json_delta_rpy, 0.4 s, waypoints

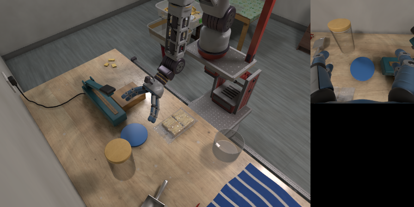R 773 70 171, 87 4 -50, 5 -100 2, 126, tips 18 -85 140, 18 84 140, -18 84 140, -18 -84 140. Camera 1091 589 910, -41 -51 -76, -76 65 -3

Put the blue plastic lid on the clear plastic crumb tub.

{"arm": {"position": {"x": 42.4, "y": 10.7, "z": -109.4}, "rotation": {"roll": 0.9, "pitch": 5.5, "yaw": 1.9}, "thumb": {"thumb_x": 0.0, "thumb_y": 0.2, "thumb_z": -0.3}, "index": {"index_x": 0.0, "index_y": 0.2, "index_z": -0.5}, "middle": {"middle_x": 0.0, "middle_y": 0.2, "middle_z": -0.5}, "ring": {"ring_x": 0.0, "ring_y": -0.2, "ring_z": -0.5}}}
